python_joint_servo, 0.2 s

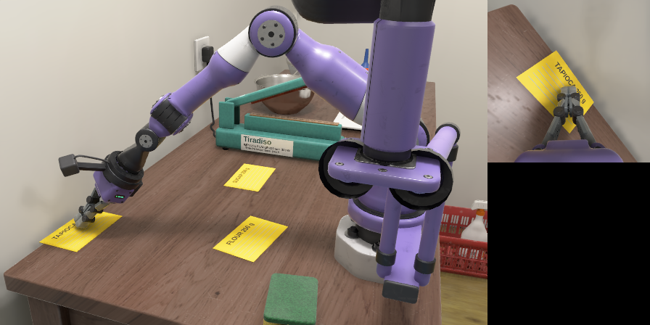R joints -10 47 90 -1 3 133, 496 95 19, 62 13 -77, 69 -56 46, 0. Camera -10 692 436, 31 -87 -39, -94 -34 1
arm.servo_j([-0.182, 0.822, 1.576, -0.016, 0.055, 2.315])
arm.gripper.move(0.000)

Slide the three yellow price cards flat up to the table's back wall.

arm.servo_j([-0.188, 0.778, 1.598, -0.004, 0.082, 2.326])
arm.gripper.move(0.001)
